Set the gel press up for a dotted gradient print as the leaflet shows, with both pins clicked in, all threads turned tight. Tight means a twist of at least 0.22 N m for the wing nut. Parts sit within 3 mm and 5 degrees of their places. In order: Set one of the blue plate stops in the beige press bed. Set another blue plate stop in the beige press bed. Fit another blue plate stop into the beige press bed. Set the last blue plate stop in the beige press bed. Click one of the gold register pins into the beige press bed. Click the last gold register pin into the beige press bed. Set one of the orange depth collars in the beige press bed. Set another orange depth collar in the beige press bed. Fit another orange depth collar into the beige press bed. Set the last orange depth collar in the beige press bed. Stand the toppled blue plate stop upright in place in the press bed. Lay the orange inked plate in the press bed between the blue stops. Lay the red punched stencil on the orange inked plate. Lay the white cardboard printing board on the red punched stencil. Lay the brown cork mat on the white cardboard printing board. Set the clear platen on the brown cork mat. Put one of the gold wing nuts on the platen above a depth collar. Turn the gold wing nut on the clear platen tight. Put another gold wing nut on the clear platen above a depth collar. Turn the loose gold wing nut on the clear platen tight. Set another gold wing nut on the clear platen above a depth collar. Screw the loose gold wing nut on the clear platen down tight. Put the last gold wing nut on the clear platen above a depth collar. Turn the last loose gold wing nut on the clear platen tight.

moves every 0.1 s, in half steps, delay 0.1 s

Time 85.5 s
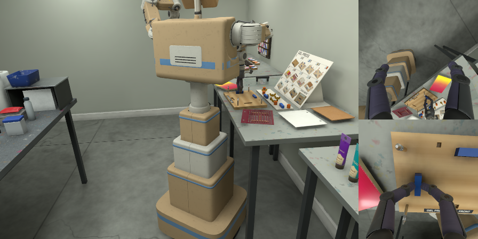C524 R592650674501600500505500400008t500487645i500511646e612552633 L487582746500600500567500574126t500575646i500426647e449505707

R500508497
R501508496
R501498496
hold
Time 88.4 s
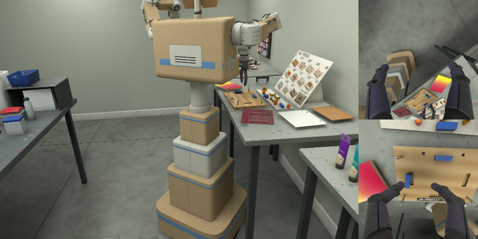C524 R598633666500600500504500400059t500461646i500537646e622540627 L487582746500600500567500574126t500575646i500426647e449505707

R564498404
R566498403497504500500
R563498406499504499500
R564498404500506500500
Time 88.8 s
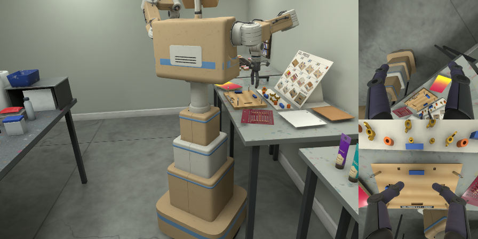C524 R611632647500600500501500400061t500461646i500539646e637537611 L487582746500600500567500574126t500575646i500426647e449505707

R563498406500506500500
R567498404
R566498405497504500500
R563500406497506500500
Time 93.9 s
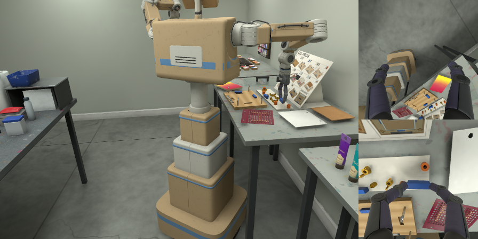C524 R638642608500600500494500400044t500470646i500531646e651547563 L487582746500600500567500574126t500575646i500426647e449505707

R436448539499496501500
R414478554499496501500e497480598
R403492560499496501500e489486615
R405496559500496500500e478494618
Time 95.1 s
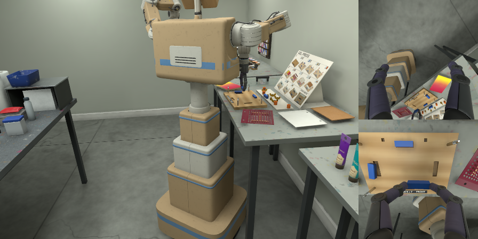C524 R587633642501600500502500400044t500470646i500531646e630538619 L487582746500600500567500574126t500575646i500426647e449505707

R438544538501496501500
R461562524
R485560508
R499540499
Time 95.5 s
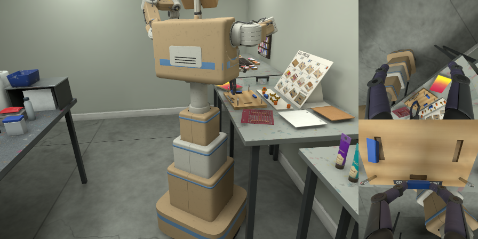C524 R575642650500600499504499400044t500470646i500531646e617545630 L487582746500600500567500574126t500575646i500426647e449505707

R501518496
hold
hold
hold
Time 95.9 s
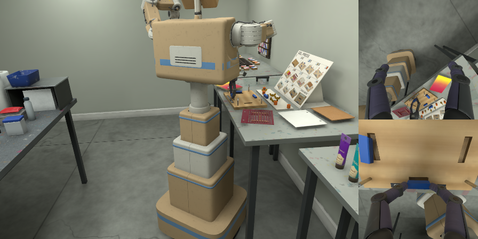C524 R575646650500600500504500400044t500470646i500531646e617550630 L487582746500600500567500574126t500575646i500426647e449505707

hold
hold
R503498494
hold
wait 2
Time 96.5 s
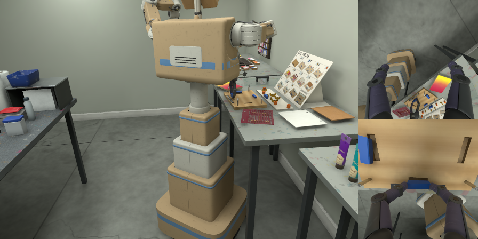C524 R575646649500600500504500400044t500470646i500531646e617550630 L487582746500600500567500574126t500575646i500426647e449505707

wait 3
R501500499
R503504500
R503508497
R503508497
R500508497
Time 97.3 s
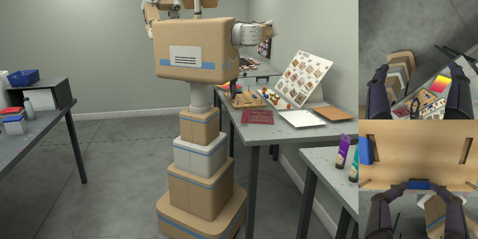C524 R575647650500600500504500400044t500470646i500531646e617550630 L487582746500600500567500574126t500575646i500426647e449505707

R500508497
R500510497
R500508497
R500506497
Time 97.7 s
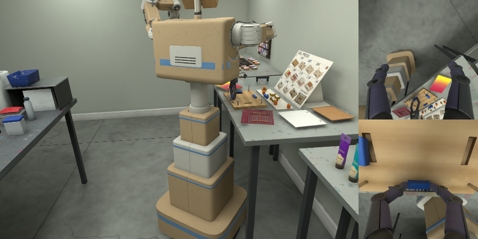C524 R576649649500600500504500400044t500470646i500531646e617552630 L487582746500600500567500574126t500575646i500426647e449505707

hold
hold
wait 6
Rt500510498i500484496
Rt500502500i500496500
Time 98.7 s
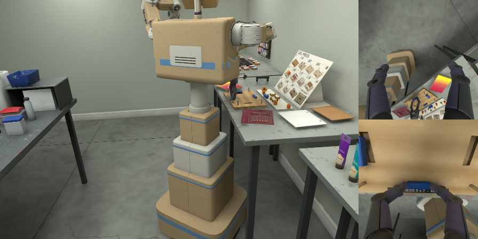C524 R575650649500600500504500400044t500470646i500531646e617553630 L487582746500600500567500574126t500575646i500426647e449505707

Rt500499500i500501500
Rt500497500i500504500
Rt500493500i500507500
Rt500492500i500508500
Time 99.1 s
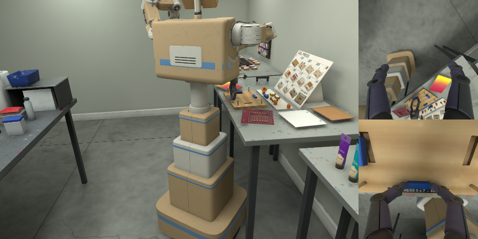C524 R575650649500600500504500400049t500467646i500533646e617553630 L487582746500600500567500574126t500575646i500426647e449505707

Rt500494500i500508500
R500498497t500498500i500507501
R500490497
R500466497i500504501
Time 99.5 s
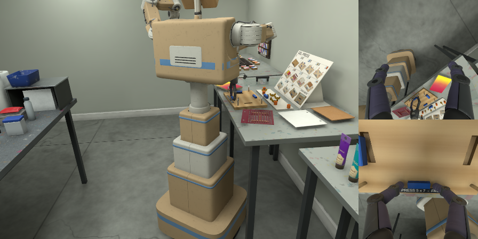C524 R575650649500600500504500400063t500461646i500540646e617553630 L487582746500600500567500574126t500575646i500426647e449505707

R504438498i500499500
R514414499i500497500
R533414500e522422479
R567444502497500500500e537434466
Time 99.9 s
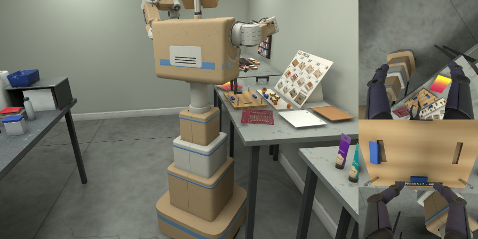C524 R577637650500600501504501400063t500461646i500541647e619545629 L487582746500600500567500574126t500575646i500426647e449505707

R595476503e551464454
R608492507e555486450
R608498504
R608498504
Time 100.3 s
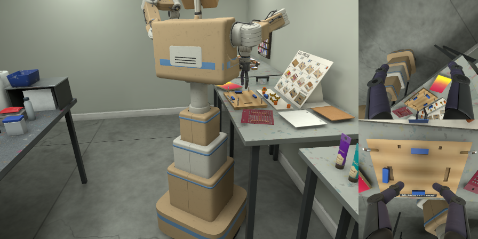C524 R596632651499600499504499400062t500461646i500540647e628536620 L487582746500600500567500574126t500575646i500426647e450505707

R608498504
R608498504
R603506503
R589526504
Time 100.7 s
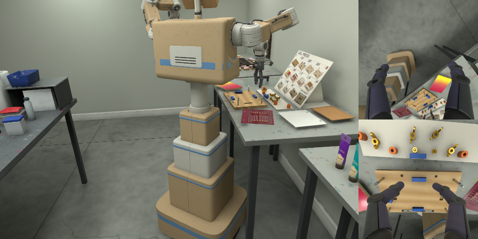C524 R619633653499600499504499400062t500461646i500540647e637535611 L487582746500600500567500574126t500575646i500426647e449505707

R569546502501498499500
R537552499
R513544498501500499500
R500522497
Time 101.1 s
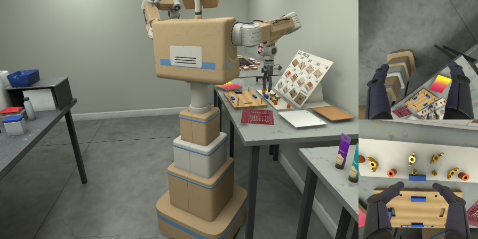C524 R631642653499600499505499400062t500461646i500539647e639541608 L487582746500600500567500574126t500575646i500426647e449505707

hold
R499498499
R499498499
hold
hold
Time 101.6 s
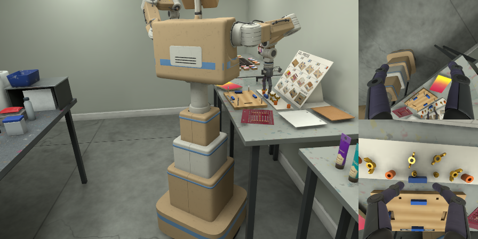C524 R631644653500600499505499400062t500461646i500539647e639543609 L487582746500600500567500574126t500575646i500426647e449505707

hold
hold
hold
hold
hold
R497498497
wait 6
R501514499500498500500
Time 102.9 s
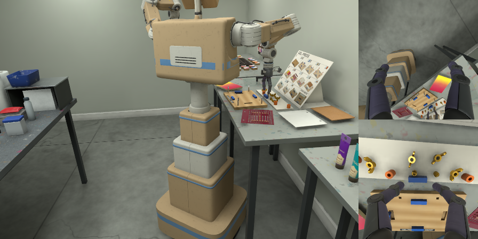C524 R630644653500600499505499400062t500461646i500539647e639543609 L487582746500600500567500574126t500575646i500426647e449505707

R501532499
R500536497503498500500
R500530497
R500516497
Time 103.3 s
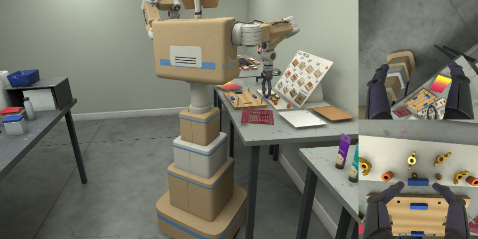C524 R630649654500600500506500400062t500461646i500539647e638547610 L487582746500600500567500574126t500575646i500426647e449505707

R500504497
hold
hold
R500498497t500505500i500495500
hold
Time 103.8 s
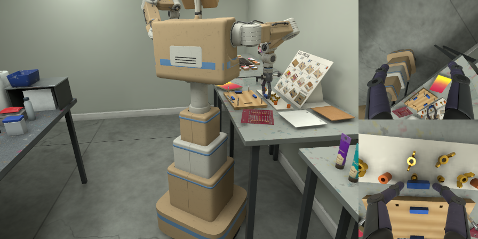C524 R630652654500600500506500400062t500461646i500539647e638548610 L487582746500600500567500574126t500575646i500426647e449505707

Rt500505500i500495500
Rt500505500i500495500
Rt500505500i500494500
Rt500505500i500494500
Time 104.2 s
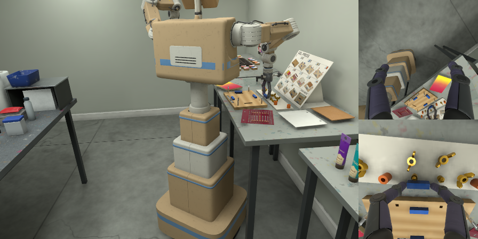C524 R630652654500600500506500400050t500467646i500534647e638548610 L487582746500600500567500574126t500575646i500426647e449505707

Rt500501500i500499500
Rt500506499i500490498
Rt500512497i500482495
Rt500517495i500475492
R500482497
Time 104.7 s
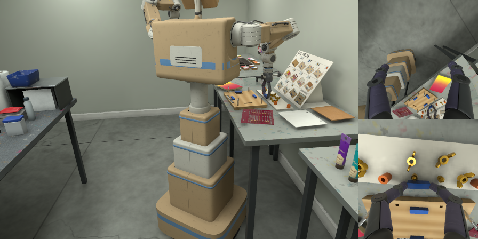C524 R630652654500600500506500400045t500469646i500531647e638548610 L487582746500600500567500574126t500575646i500426647e449505707

R500454497t500517495i500476493
R497428494499496499500
R493412490497490500500
R487420482499480501500
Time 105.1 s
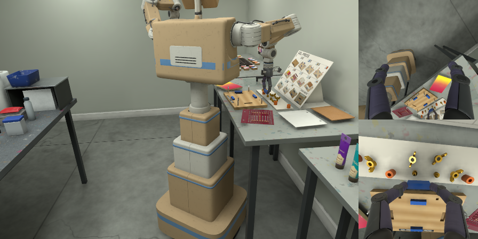C524 R630641653500600500508500400044t500470646i500531647e639543609 L487582746500600500567500574126t500575646i500426647e449505707

R482452472499472501500
R479478467500464500500
R477490466500462500500
R476496467499462501500
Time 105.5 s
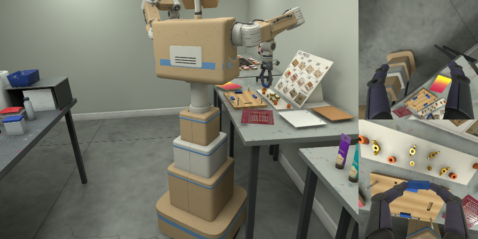C524 R626633648500600500529500404044t500470646i500531647e641535604 L487582746500600500567500574126t500575646i500426647e449505707

R476498467499462501500
R475498466500462500500
R476498464500462500500
R477498466499462501500
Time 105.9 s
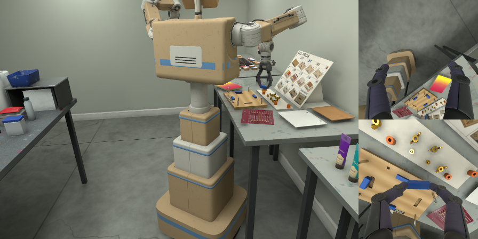C524 R621632642500600500553500415044t500470646i500531647e642534601 L487582746500600500567500574126t500575646i500426647e449505707

R476498467499462501500
R476498467500462500500
R475496466500462500500
R477496466499462501500
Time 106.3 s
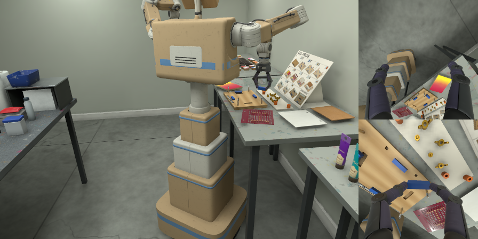C524 R617633635500600500574500433044t500470646i500531647e643533599 L487582746500600500567500574126t500575646i500426647e449505707

R477498466499464501500e500492497
R476498467500464500500
R475498466500462500500
R478498468501464501500
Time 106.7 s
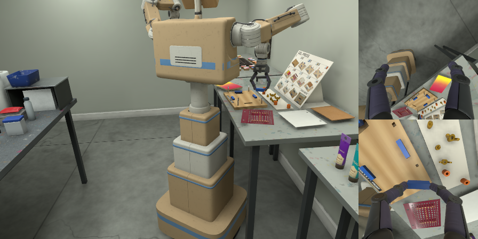C524 R612632629500600499589500455044t500470646i500531647e643531598 L487582746500600500567500574126t500575646i500426647e449505707

R480498471501468501500
R485498478499476501500
hold
hold
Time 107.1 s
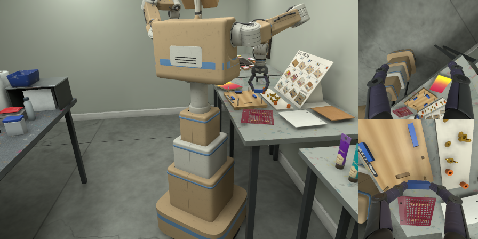C524 R608632624500600499597500474044t500470646i500531647e643531597 L487582746500600500567500574126t500575646i500426647e449505707

hold
B497500505
B490498518
R498496496501500499500 B479496537
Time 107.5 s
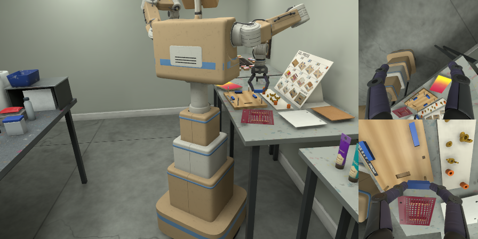C524 R608633624499600499597500475044t500470646i500531647e643531598 L486582746500600500566501575126t500575646i500426647e449505707

R495496493 B471494551
B466492561
B466492561
B471494551
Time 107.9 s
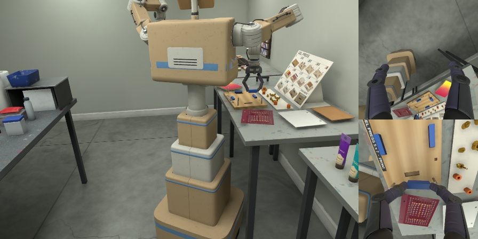C524 R599632625500600500600500490044t500470646i500531647e639531605 L460582727500600500554500584126t500575646i500426647e431505686

B480496535
B490498517
hold
hold
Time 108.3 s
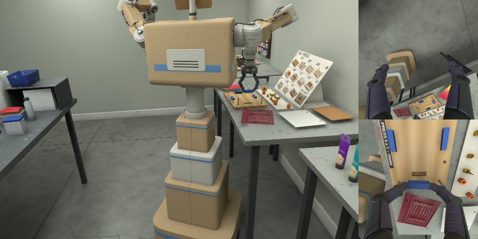C524 R594632626500600499600500499044t500470646i500531647e634532609 L447582715500600500547500588126t500575646i500426647e421505669

hold
hold
R498506493500494500500 L498496493
R500518494500488500500
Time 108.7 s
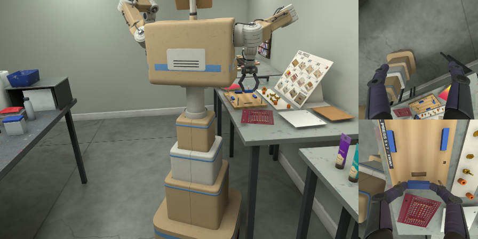C524 R594633626500600499600500499044t500470646i500531647e634531609 L447582715500600500547500588126t500575646i500426647e420505669

R501540496500490500500e505548507
R501554496e505564507
R501552496
R500538497
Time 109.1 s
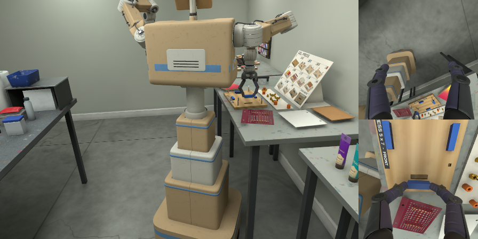C524 R594642625500600499600500504044t500470646i500531647e635540611 L447582716500600500547500588126t500575646i500426647e420505669

R500518497
hold
hold
hold
hold
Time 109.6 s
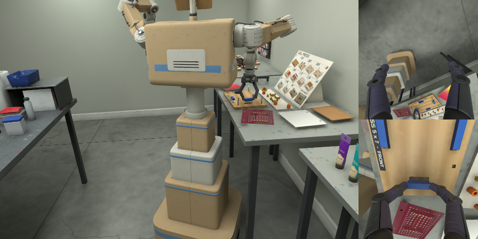C524 R594646625500600499600500504044t500470646i500531647e635544611 L447582716500600500547500588126t500575646i500426647e420506669

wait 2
R500500500501498501500
R501504501
R503508500501498501500
R503510500500498500500
R503510500
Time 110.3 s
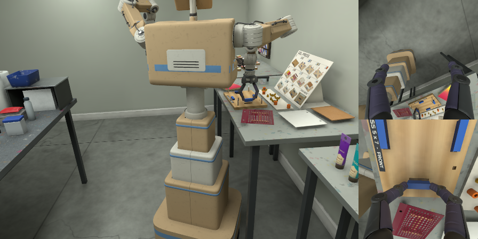C524 R594647626499600500600501505044t500470646i500531647e636545611 L447582716500600500547500588126t500575646i500426647e420506669

R501508499
R500510497
R500510497
R500508497
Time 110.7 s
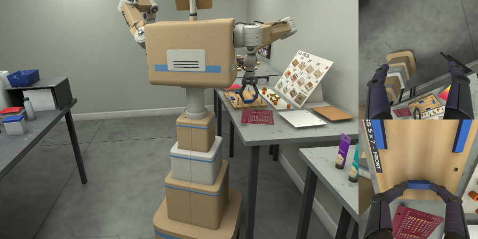C524 R595649626500600500600500506044t500470646i500531647e635547611 L447582716500600500547500588126t500575646i500426647e420506669

hold
R499500499
R500498497
hold
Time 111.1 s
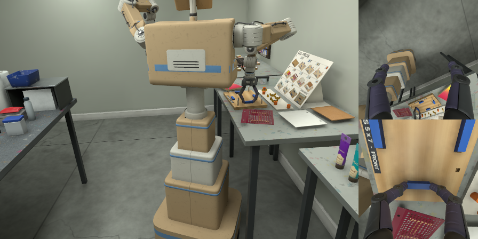C524 R595650626500600500600500506044t500470646i500531646e635548611 L447582716500600500547500588126t500575646i500426647e420506669

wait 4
Rt500510498i500485497
Rt500502500i500497500
Rt500498500i500502500
Rt500496500i500504500
Rt500492500i500508500
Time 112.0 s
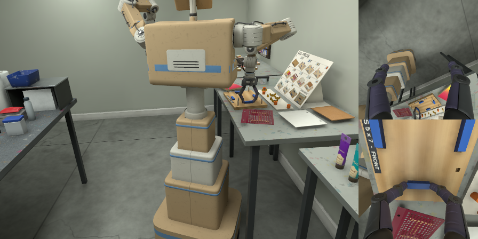C524 R595650626500600500600500506047t500468646i500532647e635548611 L447582716500600500547500588126t500575646i500426647e420506669

Rt500492500i500508500
Rt500495500i500508500
hold
Ri500504500
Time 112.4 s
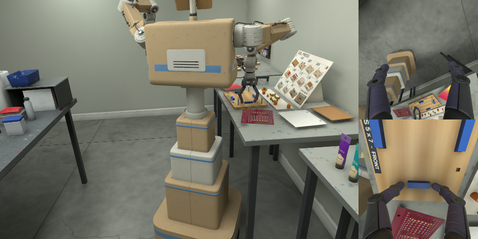C524 R595650626500600500600500506062t500460646i500539647e635548611 L447582716500600500547500588126t500575646i500426647e420506669

hold
Ri500501500
hold
Ri500499500
R499488499
R499464499i500498500
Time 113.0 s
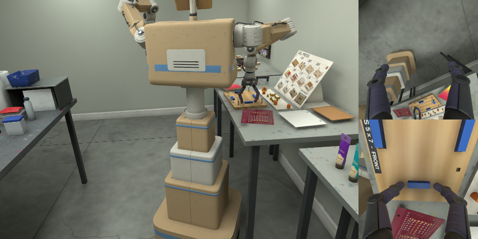C524 R595650626500600500600500506065t500461646i500542647e635548611 L447582716500600500547500588126t500575646i500426647e420506669

R501450499i500497500
R501466496
hold
hold
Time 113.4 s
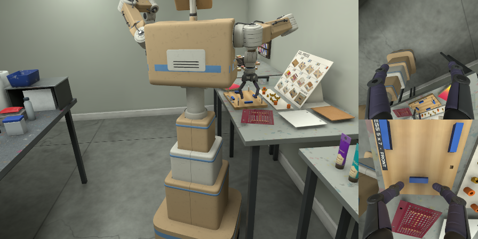C524 R595643626500600500600500506062t500461646i500539647e636543610 L447582716500600500547500588126t500575646i500426647e420506669

hold
R501468499t500510500i500491500
R507440501501502499500t500512500i500488500
R539440514501510499500t500512500i500488500
R575460525500518500500t500511500i500488500
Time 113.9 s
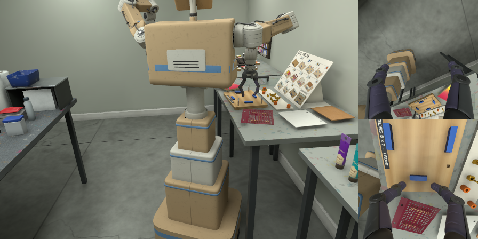C524 R595637626500600500600500505049t500468646i500533647e636538608 L447582716500600500547500588126t500575646i500426647e420506669

R600480536500524500500t500504499i500495499
R608492537500526500500t500509498i500488497
R611498540500528500500t500502499i500497499e517498467
R605502540501528499500t500507499i500490498
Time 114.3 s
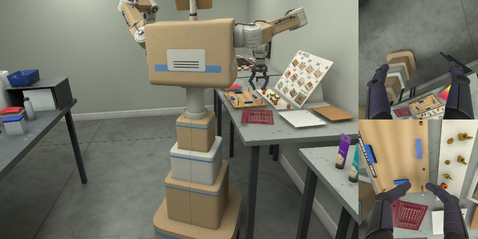C524 R613632633500600500600500490029t500477645i500523646e643536597 L448582716500600500547500588126t500575646i500426647e420506669

R591522535501524499500t500499501i500501501
R572546525501518499500t500503499i500495499e502544510
R543558512501510499500t500498501i500504502e500550511
R516554504t500498501
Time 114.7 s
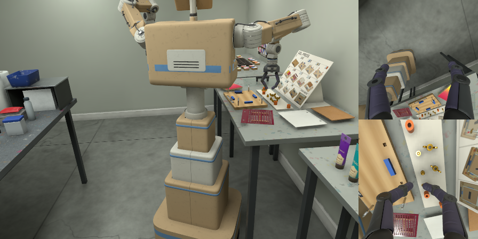C524 R632637641499600500596501473020t500481645i500517645e644539595 L447582716500600500547500588126t500575646i500426647e420506668

R500532500
R496508499501500499500
hold
hold
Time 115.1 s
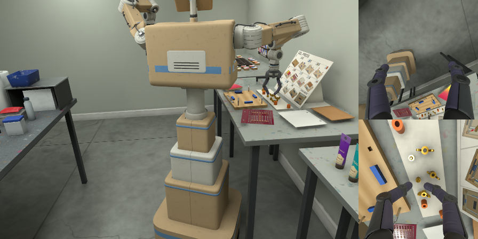C524 R635645641500600500596500471025t500479646i500520647e644544597 L448582716500600500547500588126t500575646i500426647e421506668

hold
hold
hold
R499498499
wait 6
R500516497e494504516 Le502492507
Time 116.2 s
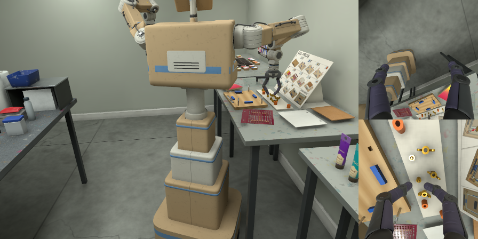C524 R634645642500600501596500471025t500479646i500520647e644544597 L448582716500600500547500588126t500575646i500426647e421506668

R501532496499500499500e492514520
R500536497
R498532496
R500516497
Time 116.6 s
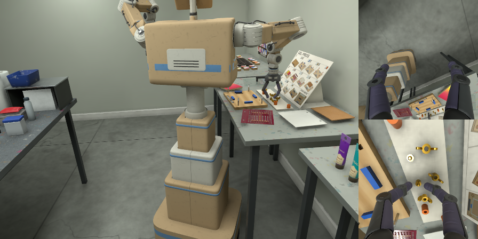C524 R635651641500600500596500471025t500479646i500520647e643547599 L448582716500600500547500588126t500575646i500426647e420505669

hold
hold
hold
Rt500505500i500495500
hold
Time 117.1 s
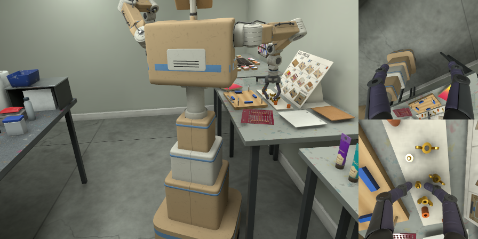C524 R635653641500600500596499472025t500479646i500520647e643548599 L448582716500600500547500588126t500575646i500426647e420505669

Rt500505500i500495500
Rt500505500i500494500
Rt500505500i500495500
Rt500505500i500495500
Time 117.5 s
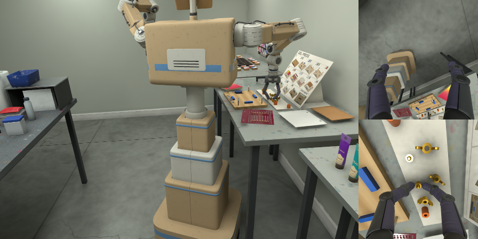C524 R635653641500600500596500472014t500485646i500515647e643548599 L448582716500600500547500588126t500575646i500426647e420505669

Rt500508497i500488495
R499498499t500525486i500464477
Rt500538472i500449454
Rt500540467i500446447
